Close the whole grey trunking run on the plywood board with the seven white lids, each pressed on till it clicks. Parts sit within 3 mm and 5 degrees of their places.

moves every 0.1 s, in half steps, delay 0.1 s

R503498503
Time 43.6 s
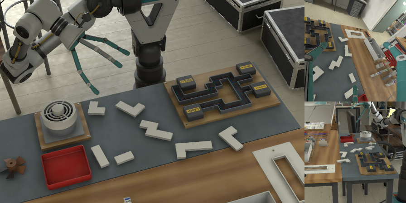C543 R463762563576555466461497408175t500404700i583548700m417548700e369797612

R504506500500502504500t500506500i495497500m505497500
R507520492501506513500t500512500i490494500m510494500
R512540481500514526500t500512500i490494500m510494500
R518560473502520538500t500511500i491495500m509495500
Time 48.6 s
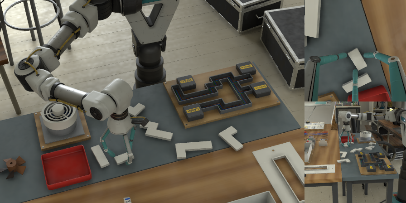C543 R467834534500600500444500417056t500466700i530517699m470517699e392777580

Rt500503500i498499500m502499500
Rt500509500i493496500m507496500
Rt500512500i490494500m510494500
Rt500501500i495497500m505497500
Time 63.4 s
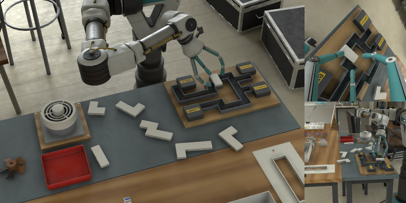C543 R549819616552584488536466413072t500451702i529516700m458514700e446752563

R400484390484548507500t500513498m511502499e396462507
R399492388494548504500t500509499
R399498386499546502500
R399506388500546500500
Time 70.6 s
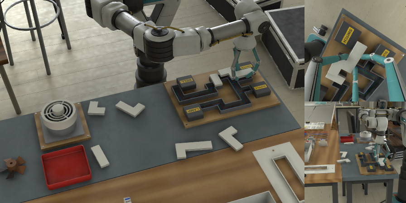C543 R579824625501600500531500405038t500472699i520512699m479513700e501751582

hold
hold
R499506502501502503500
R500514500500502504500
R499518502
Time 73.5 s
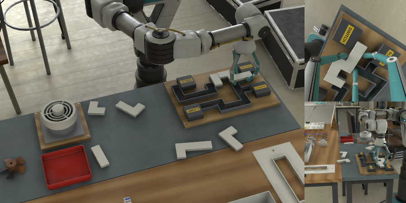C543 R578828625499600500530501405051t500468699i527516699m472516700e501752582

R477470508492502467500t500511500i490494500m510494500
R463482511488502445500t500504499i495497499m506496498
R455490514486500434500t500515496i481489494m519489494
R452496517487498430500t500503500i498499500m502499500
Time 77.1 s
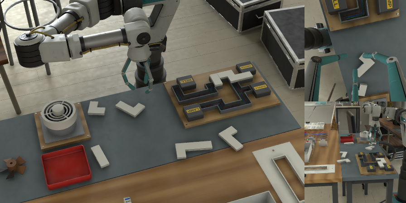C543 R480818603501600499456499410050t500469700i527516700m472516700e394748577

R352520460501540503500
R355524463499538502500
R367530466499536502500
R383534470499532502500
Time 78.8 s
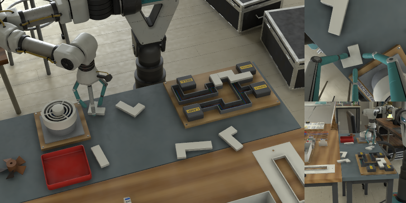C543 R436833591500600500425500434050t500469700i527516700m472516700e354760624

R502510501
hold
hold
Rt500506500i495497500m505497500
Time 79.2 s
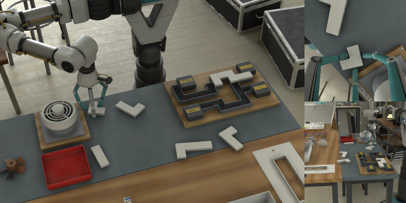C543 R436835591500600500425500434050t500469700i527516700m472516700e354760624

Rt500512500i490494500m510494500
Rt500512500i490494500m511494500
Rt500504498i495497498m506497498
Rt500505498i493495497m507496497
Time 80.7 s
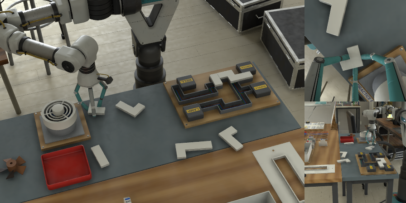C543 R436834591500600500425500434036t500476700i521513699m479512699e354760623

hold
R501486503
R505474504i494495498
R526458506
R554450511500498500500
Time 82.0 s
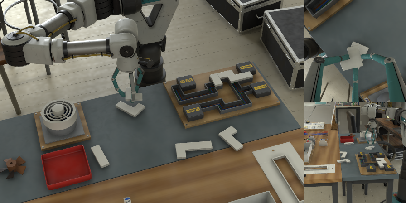C543 R479821597499600500431500427036t500476700i521512699m479512699e398750575

R664490527498486499500e685482432
R666492528498486499500e680482450
R666494528499486497500e679488469
R665496530501488498500e671494483
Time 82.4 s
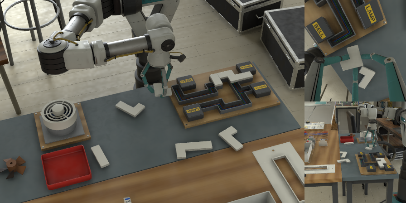C543 R503820600499600500436499423036t500476700i521512699m479512699e422747566

R663498529501488498500e661496496
R663500529499488497500
R663502529499486497500
R663504529499486497500
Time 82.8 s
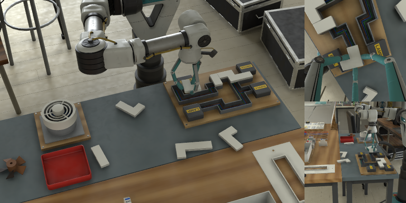C543 R533820604499600500443500418036t500476700i521512699m479512699e459746565

R664506527499486497500
R660506526499486497500
R645510524499488497500t500505498m505496499
R623512522499490497500
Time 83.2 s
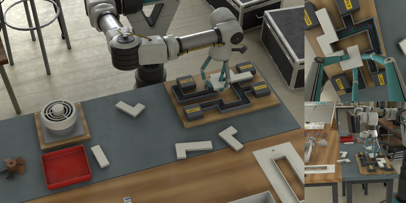C543 R560821608499600500450500414036t500476700i521512699m479512699e483748572

R593514516
R564514513499494497500
R536510508
R517504505
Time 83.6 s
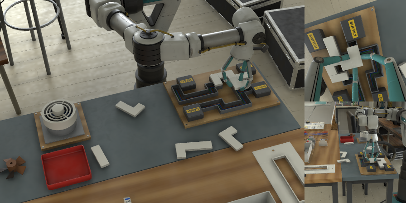C543 R575823610499600500453500412036t500476699i521512699m479512700e493749577

R506500502
hold
hold
hold
hold
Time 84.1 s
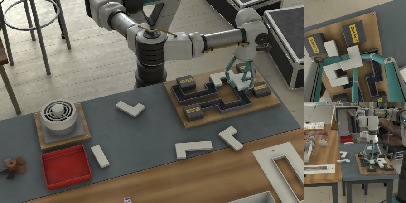C543 R577824610500600500454500411036t500476699i521512699m478512700e494750578

hold
R497498501
hold
hold
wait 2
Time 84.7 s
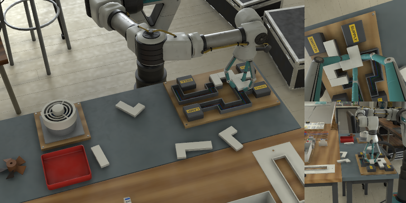C543 R577824610500600500454500411036t500476699i521512699m478512700e494750577

R501508503
R499518502499502502500
R500520504
R500516506
R500512506
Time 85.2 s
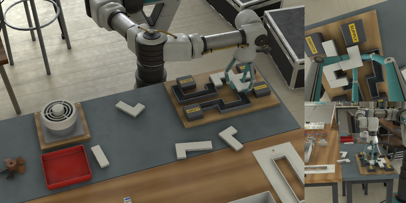C543 R577826610500600500453500412036t500476699i521512699m478512700e494751578

R499510504
hold
hold
R501500503
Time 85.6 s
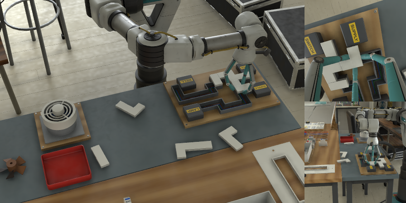C543 R576828611499600500453499412036t500476699i521512699m478512700e494752578

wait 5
R501500503
hold
hold
Rt500502500i497497499m503498499
Rt500499500i500499500m500500501
Ri501500500m499501500
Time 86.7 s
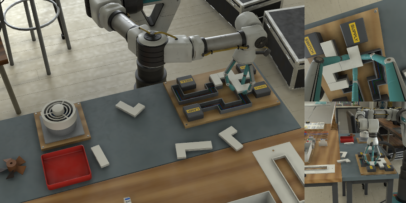C543 R576828611499600500453499412036t500476699i521512699m478512700e495752578

Rt500499500i502501500m499501500
Rt500498500i503501500m498501499
Ri503501500
Rt500498500
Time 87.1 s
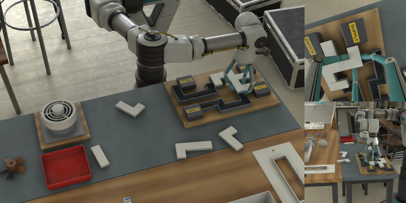C543 R576828611499600500453499412041t500473699i522514699m476513700e495752578

Ri503501500
R501488503
R501472503i503500501
R500464504491494490500t500504500i498497501m504498500
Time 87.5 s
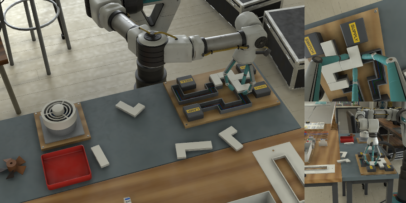C543 R577828611499600500453499412044t500472699i524515699m476514699e495752578

R500470506476482473500
R496482509463470459500t500504500i495497500m504498500
R496490511453464451500t500504500i495498499m504498500
R496498511447462450500i495497498m504498499
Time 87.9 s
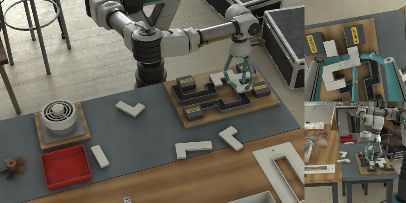C543 R577823610515598486462493408034t500476699i521512700m480511699e491746576

R498504510444464452500t500513496i483490494m517490494
R500510511453470462500t500501500i499499500m502499500
R501516509470482477500t500509498i490495498m510494497
R502526505t500494503i508505504m491505504
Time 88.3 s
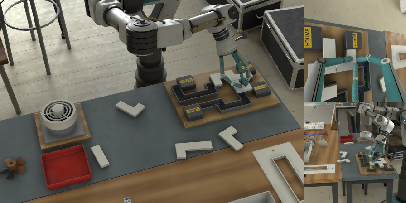C543 R579824610543583465476473407016t500484698i512506697m489506697e487738576

R501538503i506504502m493504502
R499538502
Rt500489504m491504503
R499534497t500485505m489503504
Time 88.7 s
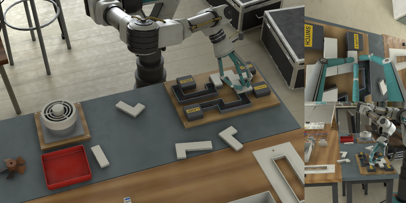C543 R579825611547580463477470407016t500491696i517510699m490509696e488739576

R500532496500500504500t500482505m488503504
Rt500479506m486503505
Rt500477506m485503505
R500528496t500475507m483503506
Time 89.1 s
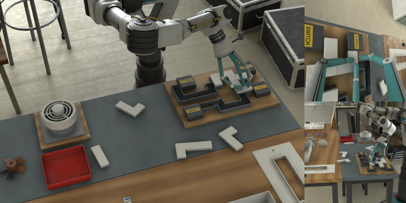C543 R579825611548579463477470407016t500491696i517510699m490509696e488739576

R499506497t500472507m481504506
R497482492503502503500t500469507i502501500m478505507
R490462466515504495500t500463506i507504501m471510506
R481452436528508485500t500463503i511506500m467513503
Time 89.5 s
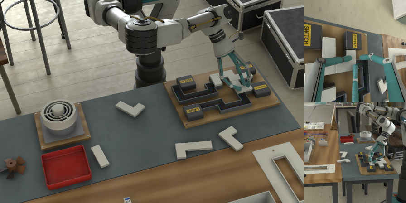C543 R579823609547580464476473407043t500466702i520512699m476512701e485738575

R468456397532518480500t500483499i510506500m473513500
R459464371531530478500t500508498m497504498
R455480361523540481500t500516498m512498498
R456492357517548485500t500513499m515495498e397520478
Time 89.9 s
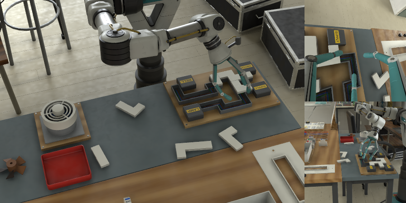C543 R574817593552580471464490407072t500456701i530517699m456522701e466741567

R458504358513550488500m510497499e415520485
R462512359514552493500
R468518371523548507500
R476522384534542527500
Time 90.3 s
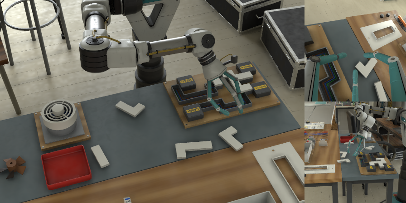C543 R566818566546581464436502423058t500465700i530518699m469518700e449746564

R486522406546532542500
R495520427551524551500
R500520446551518551500
R501524460546514547500
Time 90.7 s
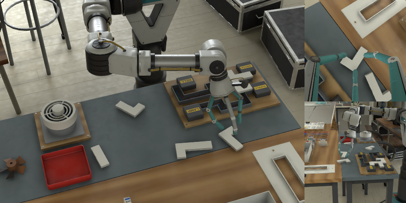C543 R562823554522596480425503435058t500465700i530518699m470518700e455748564

R500530472535512536500
R499534480523508524500
R498526488512506513500
hold
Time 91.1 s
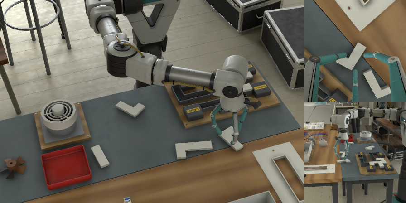C543 R560828550501600499420501440058t500465700i530518699m470518700e471752567

hold
R501500503
hold
hold
R502510501
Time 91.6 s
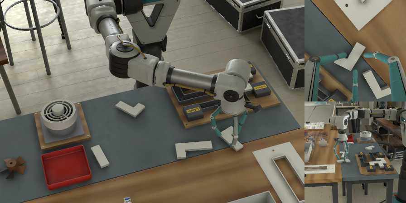C543 R560830550500600500420500441058t500465700i530518699m470518700e472753567

R502522501
R502528501
R501524503
R501514503
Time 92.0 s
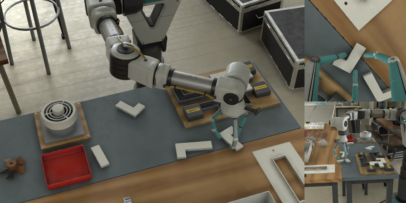C543 R560834549500600500420500441058t500465700i530518699m470518700e473756567

hold
hold
Rt500503500i498498500m503498500
Rt500509500i493496500m507495500
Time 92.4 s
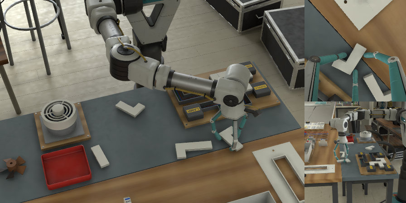C543 R560834549500600500420500441056t500465700i530517699m470518700e473756567

Rt500513500i490494500m511494500
Rt500502499i498499499m503498499
Rt500505498i494496498m506496498
hold
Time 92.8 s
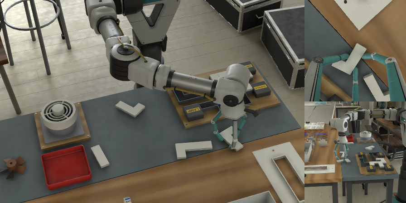C543 R560834549500600500420500441043t500472700i524514699m477514699e473756567

Rt500506499
Rt500506499m504496499
Ri497496499
Ri497495499m503495499
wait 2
R501486503
R500474504
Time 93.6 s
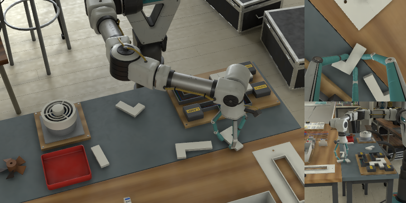C543 R560834549500600500420500441039t500473699i522513699m478513699e473756567

R498452516499510502500
R492440531499524502500
R488440551500548500500i498495499m502495499
R482448566500568500500
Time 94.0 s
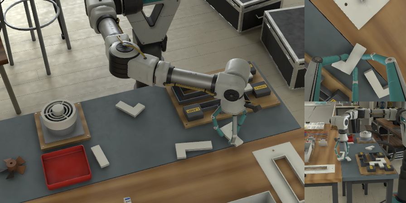C543 R559827552500600500415500447039t500473699i522513699m478513699e471751567

R479462573500582500500
R478472575500588500500
R478480575500590500500
R478486575500590500500
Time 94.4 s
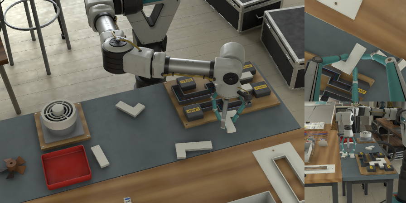C543 R557822562500600500401500484040t500472699i522513699m478513699e467748567

R479490573502590501500
R479494573502590501500
R480498572502590501500
R480500572500590500500e491482501
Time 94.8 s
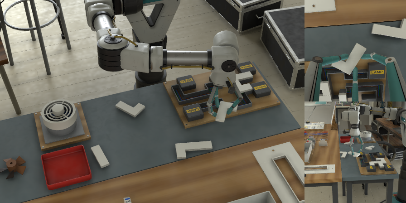C543 R553820576501600500408501540040t500472699i522513699m478513699e464745566

R482504572500590500500
R482506571500590500500
R483508564502582501500
R485512554502570501500
